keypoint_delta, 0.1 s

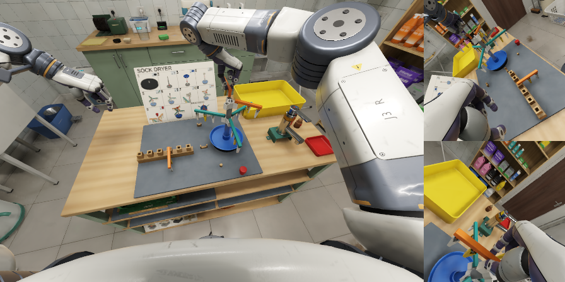R 65 295 508, 4 99 -9, 97 -2 23, 0, tips 16 37 124, 16 58 126, 7 45 63, -10 43 56, -22 41 51. L -381 315 397, 0 100 0, -98 0 -20, 14, tips 15 -26 124, 15 -67 125, 6 -43 74, -10 -41 66, -21 -39 60. Camera 596, 0 78 63, 100 0 0

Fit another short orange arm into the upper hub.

R494504497509502505509500505t505530485i506469484m500500500r500500500l500500500 L500500500504500501495500499t500500500i500500500m500500500r500500500l500500499
